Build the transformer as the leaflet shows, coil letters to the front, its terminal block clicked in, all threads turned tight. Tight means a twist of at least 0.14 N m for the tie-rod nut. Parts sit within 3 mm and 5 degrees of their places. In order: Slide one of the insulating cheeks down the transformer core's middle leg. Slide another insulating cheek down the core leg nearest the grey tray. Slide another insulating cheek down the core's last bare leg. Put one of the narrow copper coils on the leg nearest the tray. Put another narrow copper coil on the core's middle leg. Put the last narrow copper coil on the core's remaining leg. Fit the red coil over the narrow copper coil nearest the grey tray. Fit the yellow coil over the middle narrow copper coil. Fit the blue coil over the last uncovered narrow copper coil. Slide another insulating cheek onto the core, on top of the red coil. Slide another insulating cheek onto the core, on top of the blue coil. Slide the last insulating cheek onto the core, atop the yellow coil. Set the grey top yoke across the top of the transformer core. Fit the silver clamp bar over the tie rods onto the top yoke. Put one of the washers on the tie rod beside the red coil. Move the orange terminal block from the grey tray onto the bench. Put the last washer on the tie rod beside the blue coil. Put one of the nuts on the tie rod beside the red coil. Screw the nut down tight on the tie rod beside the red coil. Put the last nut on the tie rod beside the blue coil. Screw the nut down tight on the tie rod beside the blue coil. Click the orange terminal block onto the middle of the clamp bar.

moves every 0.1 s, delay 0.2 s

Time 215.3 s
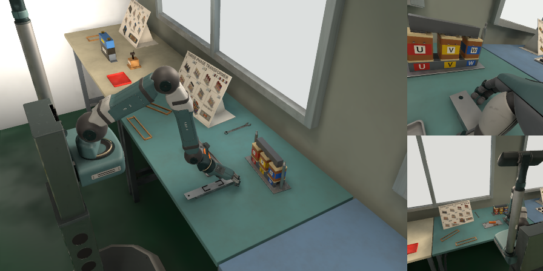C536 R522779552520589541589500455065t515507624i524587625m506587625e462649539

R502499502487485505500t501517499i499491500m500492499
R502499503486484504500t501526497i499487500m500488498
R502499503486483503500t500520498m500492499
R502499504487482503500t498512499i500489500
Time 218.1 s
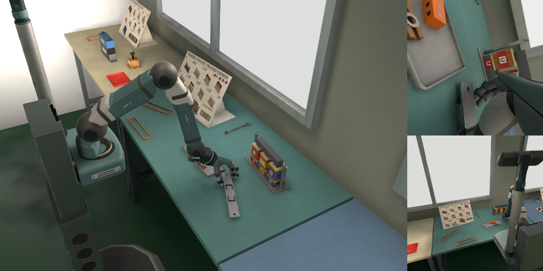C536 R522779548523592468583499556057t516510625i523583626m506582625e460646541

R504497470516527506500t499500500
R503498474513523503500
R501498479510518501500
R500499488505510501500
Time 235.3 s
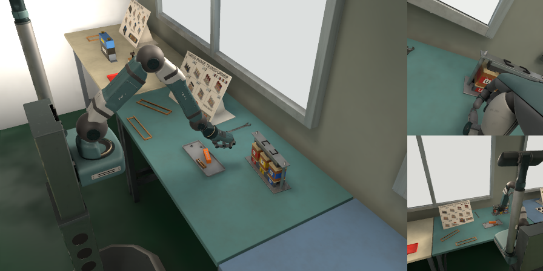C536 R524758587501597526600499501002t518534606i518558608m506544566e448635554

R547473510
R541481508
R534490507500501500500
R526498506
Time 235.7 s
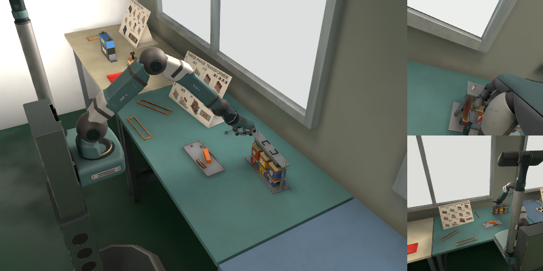C536 R546745592502597526600498500002t518534606i518558608m506544566e452640554

R517502504
R508502501
hold
hold
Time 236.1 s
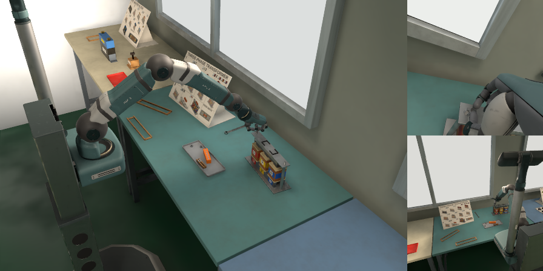C536 R555744594501597526600499499002t518534606i518558608m506544566e456645555

hold
hold
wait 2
R500499500497496498500
R501499501493491497500
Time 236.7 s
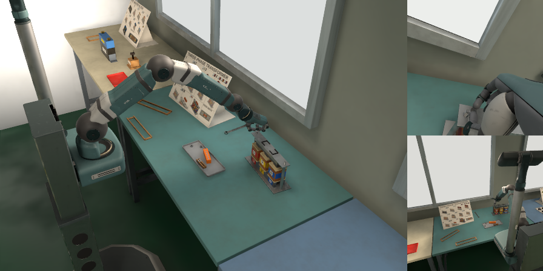C536 R556744594502597526600498499002t518534606i518558608m506544566e456645555

R501499502492489498500
R501500502492489498500
R500500501492489497500
R500499501492489497500
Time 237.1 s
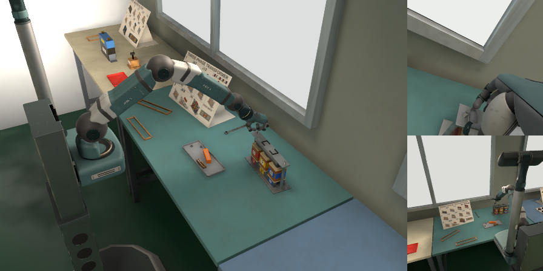C536 R556744594502598518599496510002t518534606i518558608m506544566e456645555

R501499501492489498500
R501499501492489498500
R500500501493491498500
R500500501494493498500
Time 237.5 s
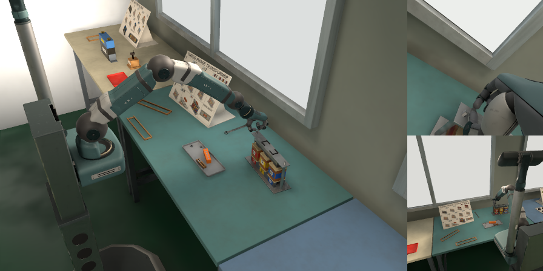C536 R556744594504600506596494526002t518534606i518558608m506544566e456646556

R500500500497496499500
hold
hold
R500499500500500500500
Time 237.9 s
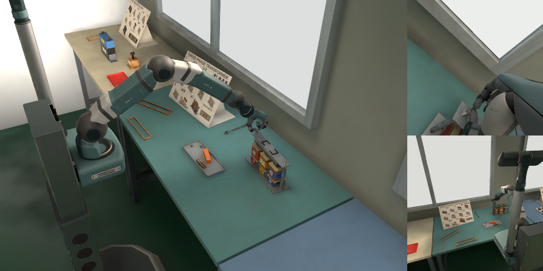C536 R556744594507600498593494537002t518534606i518558608m506544566e456646557

hold
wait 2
R500501503500499500500
R499503505
R499504505
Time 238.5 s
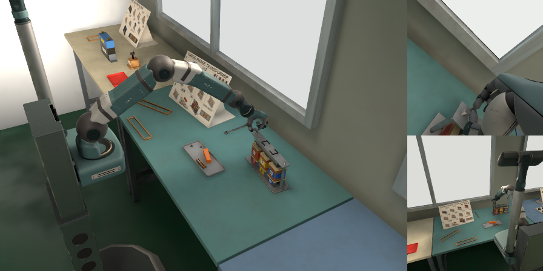C536 R556743594507600498593494537002t518534606i518558608m506544566e456646556

R499504503
R499502502
hold
hold
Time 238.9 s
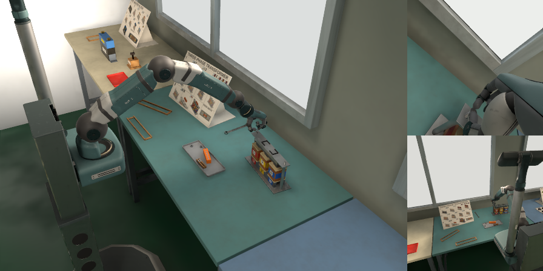C536 R556745596507600498592495538002t518534606i518558608m506544566e457647557

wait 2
R501501500
R501503500
R500504500
R500504500
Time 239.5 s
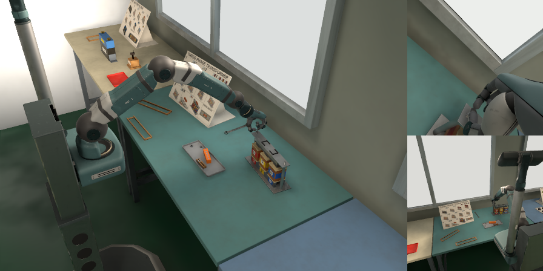C536 R556745596507600498592494538002t518534606i518558608m506544566e457647558

hold
hold
hold
hold
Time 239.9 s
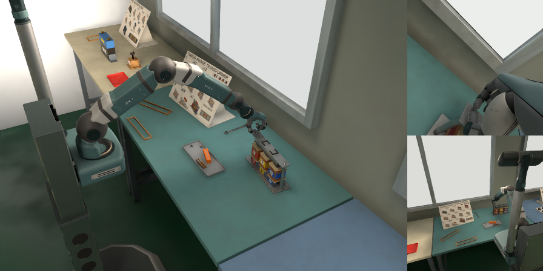C536 R556747596507600498592494538002t517535606i518558608m506544566e457648558

R500502500
R500504500
R500505500
R500505500
hold
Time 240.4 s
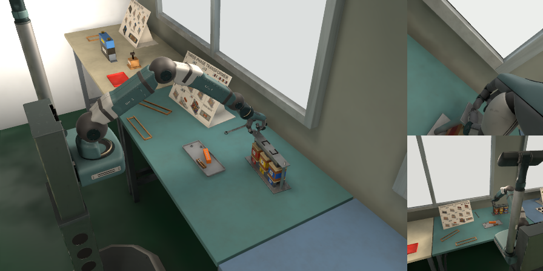C536 R556747596507600498592494538002t517535606i518558608m506544566e458649558

hold
hold
Rt500501499i500498499
Rt500499500i500499500
Rt500498500i500502500
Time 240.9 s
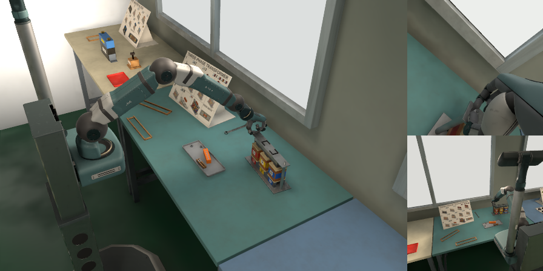C536 R556749596507600498592494538002t517535606i518558608m506544566e458649558

Rt500496502i499504500
Rt500497500
Ri499503500m500499504
hold
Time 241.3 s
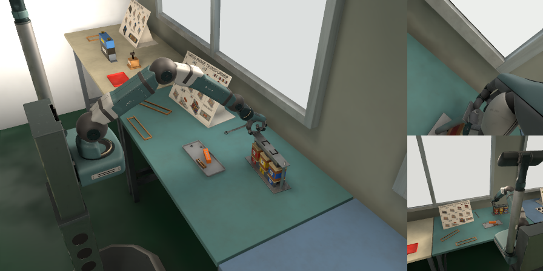C536 R556749596507600498592494538004t517533606i518560608m506544566e458649558

Ri500501500m500500505
Rm500500502
Rm500500502
Rm500500502
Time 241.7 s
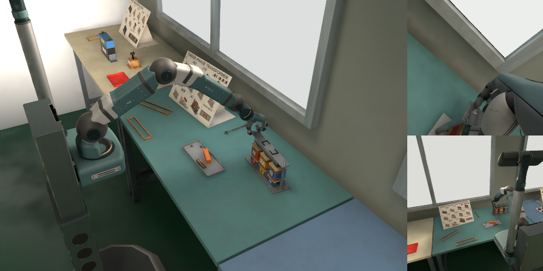C536 R556749596507600498592494538007t517531606i518563608m506543570e458649558

Rm500500502
Rm500500502
R497493499t500501500i500498499
R493479499499499500500t500503499i500497498m500500498
R485474497498497499500t500501500i500499499m500500501
R474481496498496499500t500502499i500498499m500500498
